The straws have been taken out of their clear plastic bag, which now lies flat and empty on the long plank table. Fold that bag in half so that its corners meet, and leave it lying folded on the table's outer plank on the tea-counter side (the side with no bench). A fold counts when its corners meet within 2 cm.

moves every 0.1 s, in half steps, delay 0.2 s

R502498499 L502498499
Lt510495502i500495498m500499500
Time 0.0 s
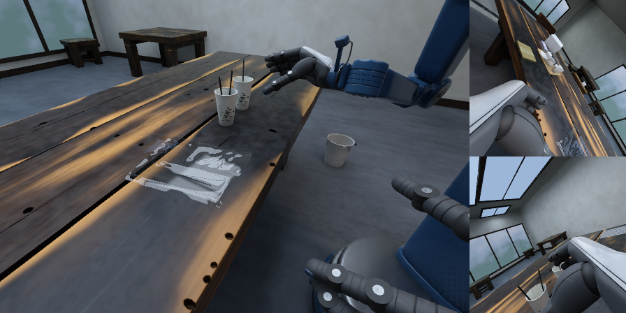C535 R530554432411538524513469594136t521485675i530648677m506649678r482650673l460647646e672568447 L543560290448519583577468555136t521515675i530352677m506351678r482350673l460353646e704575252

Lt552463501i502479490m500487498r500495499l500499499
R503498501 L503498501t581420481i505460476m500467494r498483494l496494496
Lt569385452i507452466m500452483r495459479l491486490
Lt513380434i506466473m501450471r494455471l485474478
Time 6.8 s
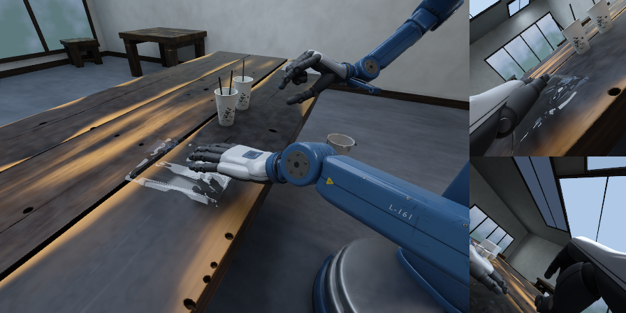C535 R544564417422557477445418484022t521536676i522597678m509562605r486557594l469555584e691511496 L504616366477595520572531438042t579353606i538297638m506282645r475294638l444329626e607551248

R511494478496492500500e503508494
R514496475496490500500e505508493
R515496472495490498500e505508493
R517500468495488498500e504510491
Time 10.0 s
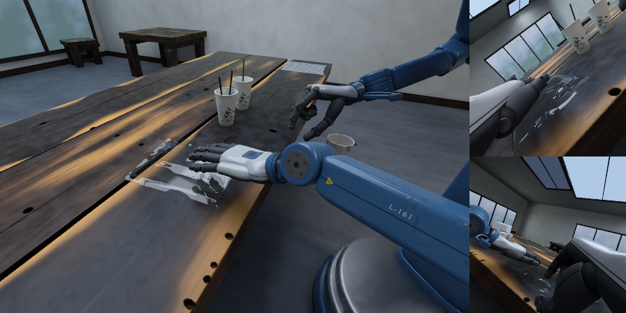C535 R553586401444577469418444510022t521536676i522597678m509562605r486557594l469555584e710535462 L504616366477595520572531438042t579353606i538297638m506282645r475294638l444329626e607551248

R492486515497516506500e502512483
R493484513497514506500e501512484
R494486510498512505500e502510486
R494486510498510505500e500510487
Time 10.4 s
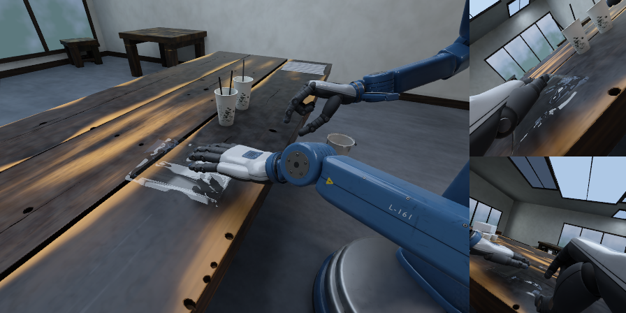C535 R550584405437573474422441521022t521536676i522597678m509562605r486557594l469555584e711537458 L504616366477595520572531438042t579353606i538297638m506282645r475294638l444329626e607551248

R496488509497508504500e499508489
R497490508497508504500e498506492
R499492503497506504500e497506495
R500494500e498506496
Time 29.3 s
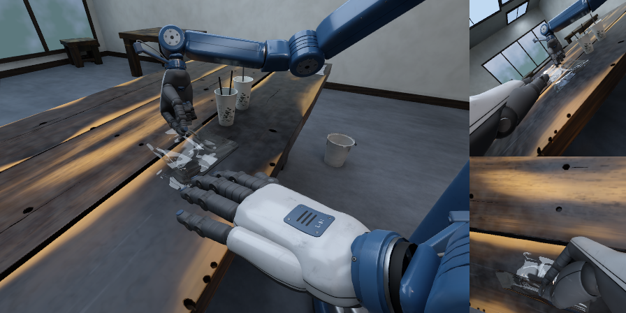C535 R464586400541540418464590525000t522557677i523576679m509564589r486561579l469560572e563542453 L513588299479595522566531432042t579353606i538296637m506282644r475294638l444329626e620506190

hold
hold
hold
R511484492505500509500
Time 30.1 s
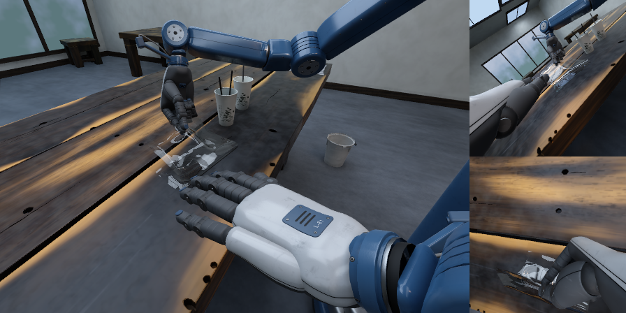C535 R466583398538547420457585530000t522557677i523575679m509564589r486561579l469560572e569544457 L513588299479595522566531432042t579353606i538296637m506282644r475294638l444329626e620506190

R542460473517498532500
R542464476517496532500e540504533
R540464477517496532500e537500532
R535462477515494533500
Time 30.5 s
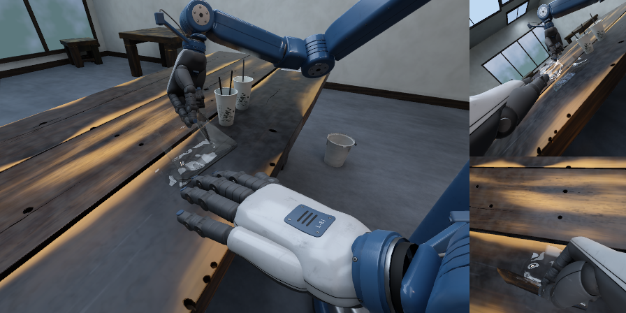C535 R474575394526565429439568540000t521557677i523575679m509564589r486561579l469560572e580547466 L513588299479595522566531432042t579353606i538296637m506282644r475294638l444329626e620506190

R530460480514494531500
R523454484512494532500
R518448486513492534500
R513442491513492534500
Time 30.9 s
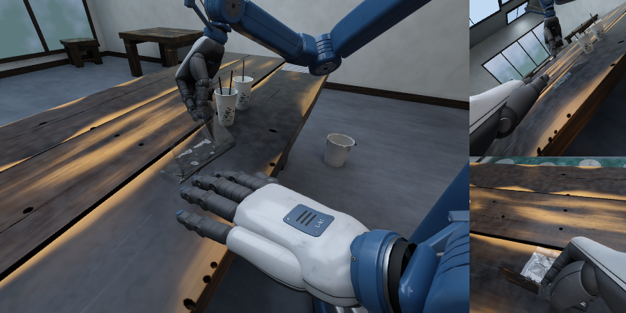C535 R479568390512578438424547544000t521556677i523575679m509564589r486561579l469560572e586546472 L513588299479595522566531432042t579353606i538296637m506282644r475294638l444329626e619506190

R509438491513492534500
R511442490513492534500
R518454486512492532500
R536490479507494521500
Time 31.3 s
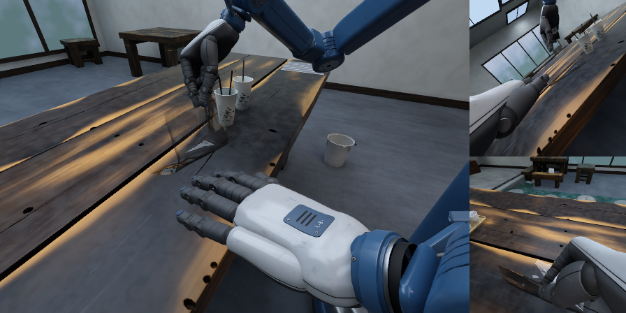C535 R480557388495585447412522543000t521556677i523574679m509564589r486561579l469560572e589544476 L513588299479595522566531432042t579353606i538296637m506282644r475294638l444329626e619506190

R552530475
R556554473497500499500
R551558476497500495500
R545556479495500491500e530520493
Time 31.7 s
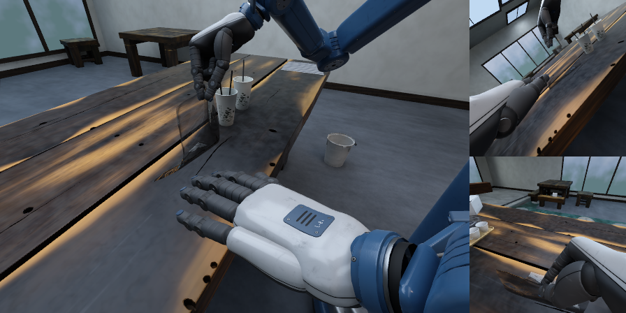C535 R487557384486586451409508541000t521556677i523574679m509564589r486561579l469560572e598547477 L513588299479595522566531432042t579353606i538296637m506282644r475294638l444329626e619506190

R541550483494500489500
R532538488497500490500
R522526491498500492500
R513514495
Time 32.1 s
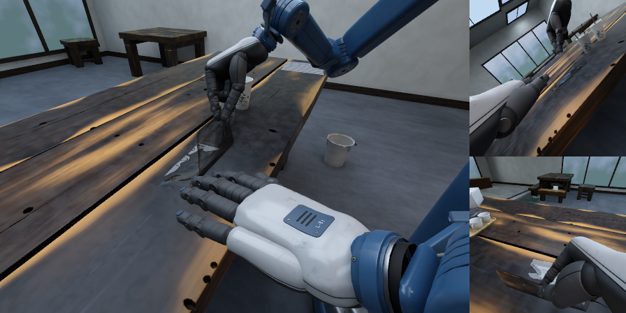C535 R496568380491585448410515541000t521556677i523574679m509564589r486561579l469560572e604551476 L513588299479595522566531432042t579353606i538296637m506282644r475294638l444329626e619506190

hold
hold
hold
hold
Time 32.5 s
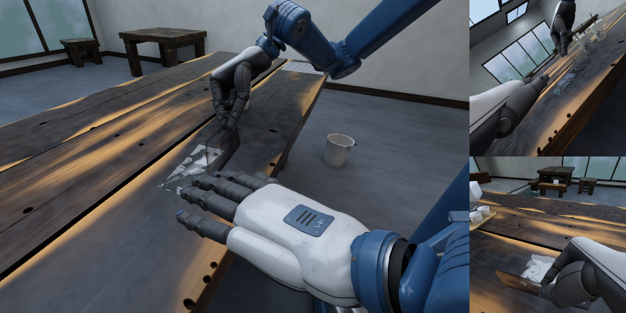C535 R498571380493585448410517541000t521556677i523574679m509564589r486561579l469560572e605551476 L513588299479595522566531432042t579353606i538296637m506282644r475294638l444329626e619506190

R492496502496500493500
R478494505493502483500
R464490512489502474500
R456492516488502468500
R454494520487502466500
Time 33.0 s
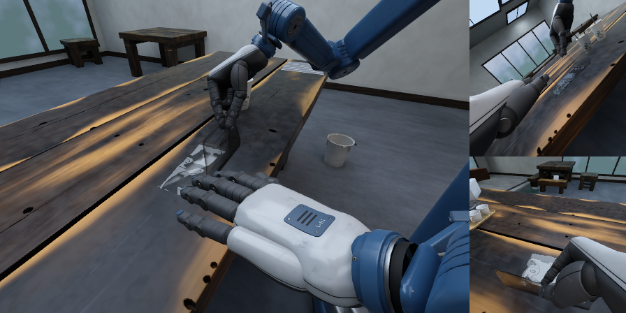C535 R496571380499583445412526541000t521556677i523574679m509564589r486561579l469560572e599551474 L513588299479595522566531432042t579353606i538296637m506282644r475294638l444329626e619506190

R456498519488502468500
R457504518488502468500
R458510519488502468500
R457516520488504468500
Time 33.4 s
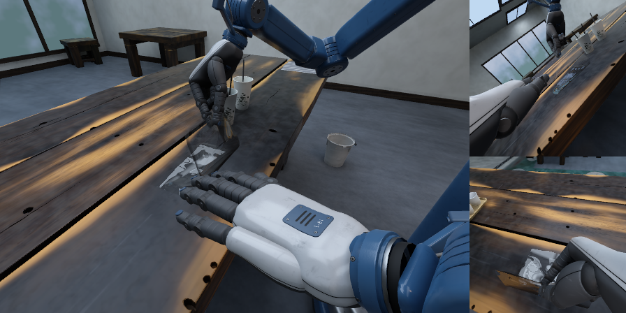C535 R487570384517576437422550538000t521556677i523575679m509564589r486561579l469560572e587548470 L513588299479595522566531431042t579353606i538296637m506282644r475294638l444329626e619506190

R454522520488504468500
R452528520490502467500
R448534522490502467500
R445544524490504467500
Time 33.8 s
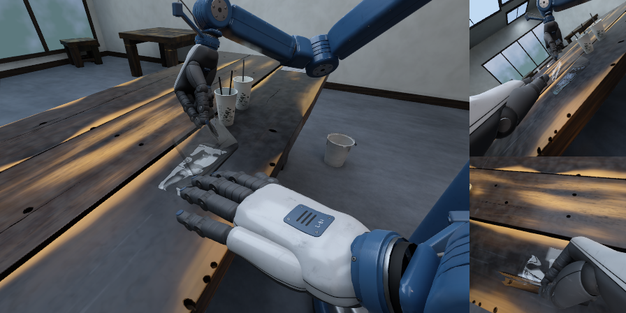C535 R478574388533562429438571533000t521556677i523575679m509564589r486561579l469560572e576546463 L513588299479595522566531432042t579353606i538296637m506282644r475294638l444329626e620506190

R444552522491504469500
R454546520494504476500
R469536514498504483500
R486518507
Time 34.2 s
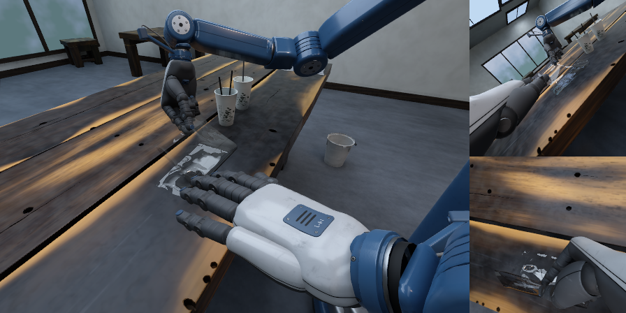C535 R467583392545545423458587526000t521557677i523575679m509564589r486561579l469560572e562541453 L513588299479595522566531431042t579353606i538296637m506282644r475294638l444329626e620506190

hold
R504496500504502503500
hold
R502498499
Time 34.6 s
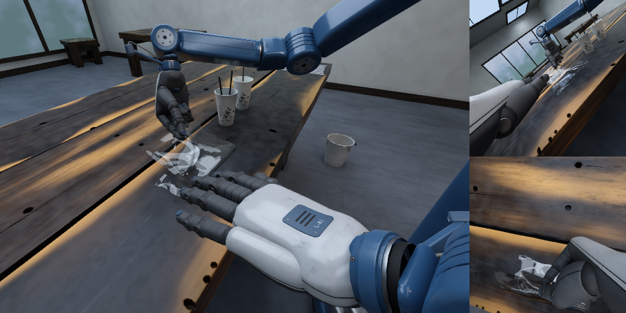C535 R464587394547542422463589526000t521557677i523575679m509564589r486561579l469560572e560540451 L513588299479595522566531431042t579353606i538296637m506282644r475294638l444329626e620506190

hold
R500502500
R497510504499502498500
R495522507498504496500
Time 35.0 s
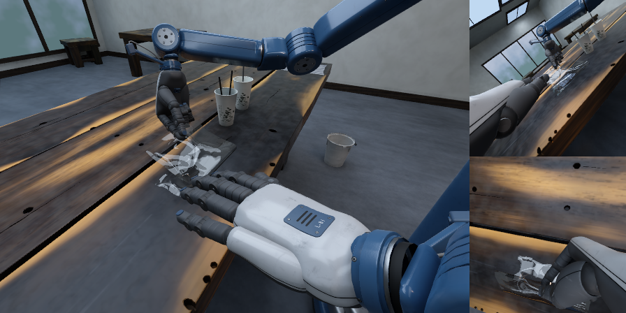C535 R464587394546543422463589527000t521557677i523575679m509564589r486561579l469560572e560540451 L513588299479595522566531432042t579353606i538296637m506282644r475294638l444329626e620506190

R492534511498506496500
R492540511499508498500
R494538510499508498500
R497532508
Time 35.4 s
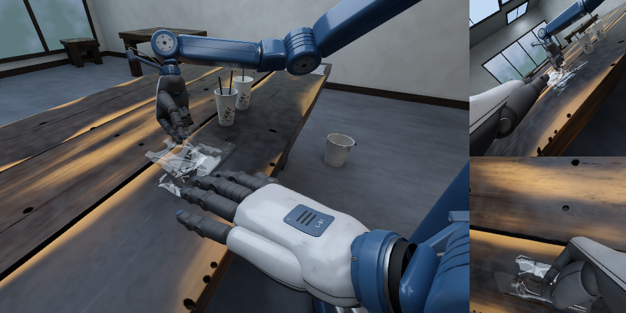C535 R462593396545541420466590527000t521557677i523575679m509564589r486561579l469560572e559540448 L513588299479595522566531432042t579353606i538296637m506282644r475294638l444329626e620506190

R500522504502504499500
R503514501
hold
hold
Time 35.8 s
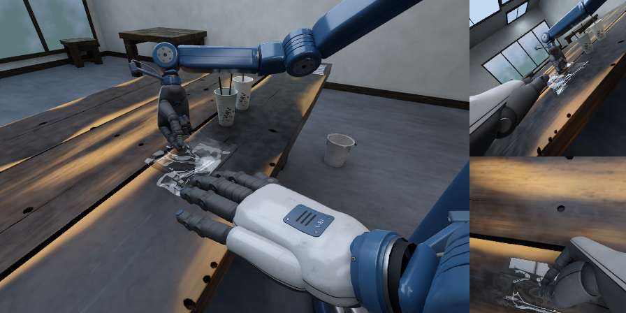C535 R461599397543540419468591528000t521557677i523575679m509564589r486561579l469560572e558541447 L513588299479595522566531432042t579353606i538296637m506282644r475294638l444329626e620506190

hold
Rt501510496i502488496m500500501r500500501l500500501
Rt500498499i500501499m500501504r500500504l501499502
Rt500483500i498518501m500496509r500497511l501498506
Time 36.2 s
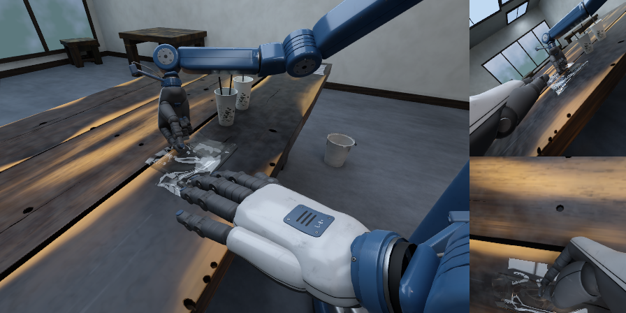C535 R461600397542540419468590528000t521557677i523575679m509564589r486561580l469560572e559541447 L513588299479595522566531432042t579353606i538296637m506282644r475294638l444329626e620506190

Rt500478500i498524500m500498513r500498508l501497507
Rt500480500i498523500m500499510
Rt500490500i499510499m500501506r500500503
Rt500497500m500500503l500500502
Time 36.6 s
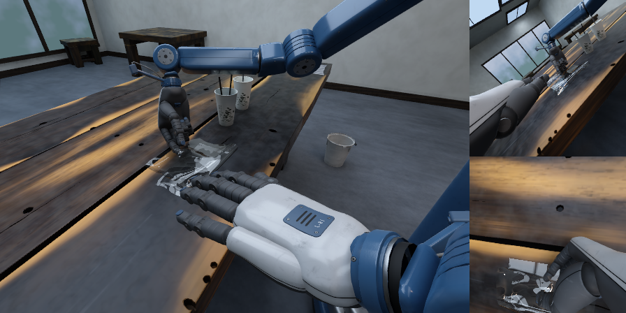C535 R461600397542540419468590528022t521536677i522597679m509561602r486558589l469556579e559541447 L513588299479595522566531432042t579353606i538296637m506282644r475294638l444329626e620506190

Rr500500503l500500502
Rr500500502l501500502
Rr500499502l501500502
Rl501500502
Rl500500502
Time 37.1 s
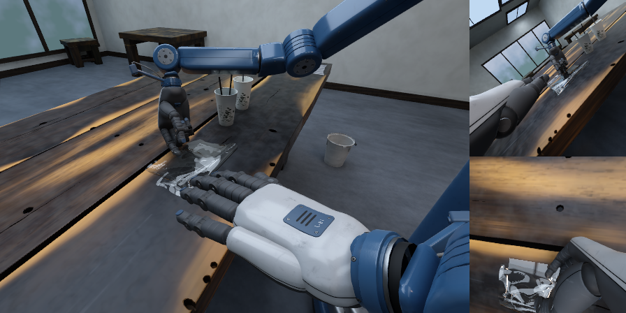C535 R461600397542540419468590528026t521533677i521600678m509561605r486557593l470556583e559541447 L513588299479595522566531432042t579353606i538296637m506282644r475294638l444329626e620506190

Rl500499502
hold
R495494503500500504500
R482490509504498512500
R466478518507496519500
R455460521510494528500
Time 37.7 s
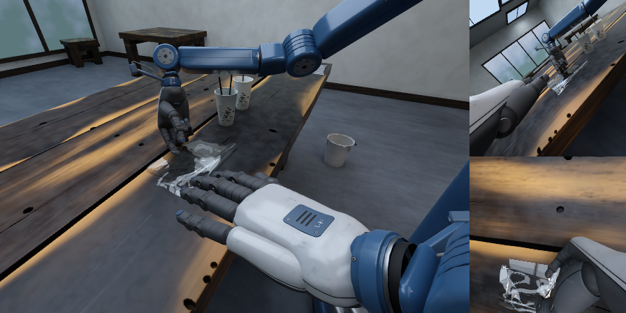C535 R459599398541542419465589529026t521533677i521600678m509561605r486557594l469555585e558541448 L513588299479595522566531432042t579353606i538296637m506282644r475294638l444329626e620506190

R451440523511494535500
R461422520514494536500
R473410514512496532500
R484404508510496528500
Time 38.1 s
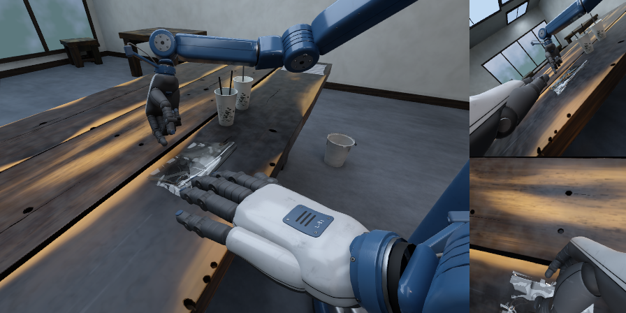C535 R449590403535557426445577533026t521533677i521600678m509561605r486557594l469555585e558537452 L513588299479595522566531432042t579353606i538296637m506282644r475294638l444329626e620506190

R493408504507496526500
R498414501507496521500
R504428498504496516500e502484521
R504442498502496512500
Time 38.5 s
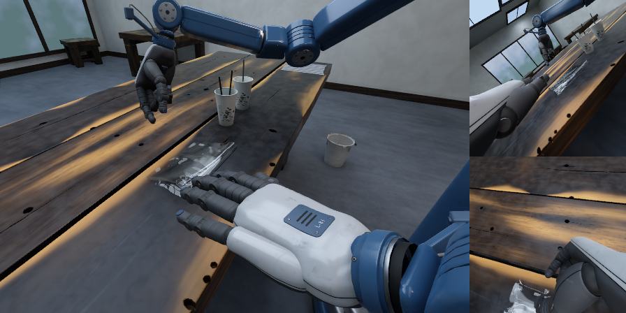C535 R446572405525568431431562537026t521533677i521600678m509561605r486557594l469555585e560535459 L513588299479595522566531432042t579353606i538296637m506282644r475294638l444329626e620506190

R504462500501498506500
hold
R504494498
R504498498
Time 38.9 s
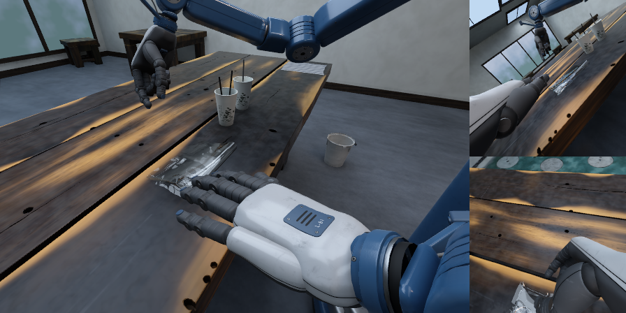C535 R446564405522571433427557537026t521533677i521600678m509561605r486557594l469555585e561533462 L513588299479595522566531431042t579353606i538296637m506282644r475294638l444329626e620506190

hold
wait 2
R504496498501500502500
hold
hold
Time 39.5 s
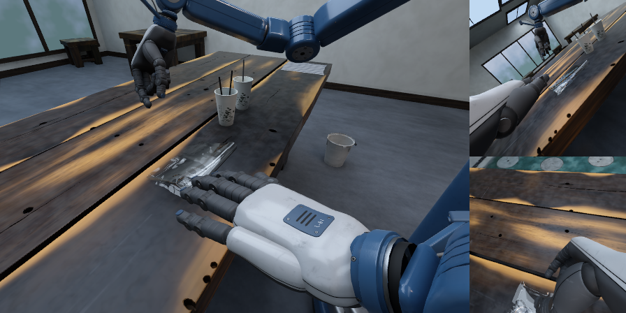C535 R446564405522570433427558536026t521533677i521600678m509561605r486557594l469555585e561533462 L513588299479595522566531432042t579353606i538296637m506282644r475294638l444329626e620506190

hold
hold
hold
hold
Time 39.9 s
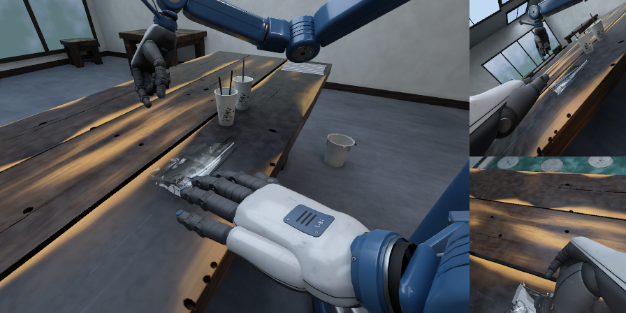C535 R446564405522571433427557536026t521533677i521600678m509561605r486557594l469555585e561533462 L513588299479595522566531432042t579353606i538296637m506282644r475294638l444329626e620506190

hold
hold
hold
hold
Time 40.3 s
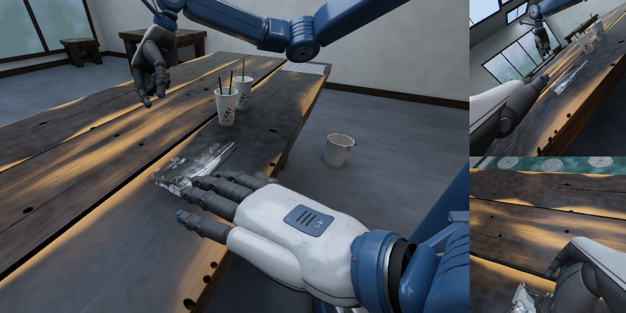C535 R446564405522571433427557536026t521533677i521600678m509561605r486557594l469555585e561533462 L513588299479595522566531432042t579353606i538296637m506282644r475294638l444329626e620506190

hold
hold
hold
hold
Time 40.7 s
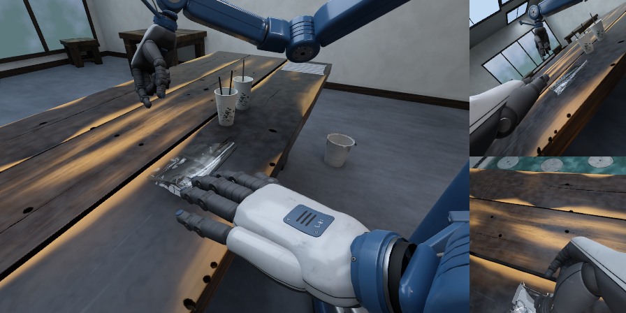C535 R446564405522571433427557536026t521533677i521600678m509561605r486557594l469555585e561533462 L513588299479595522566531432042t579353606i538296637m506282644r475294638l444329626e620506190

done
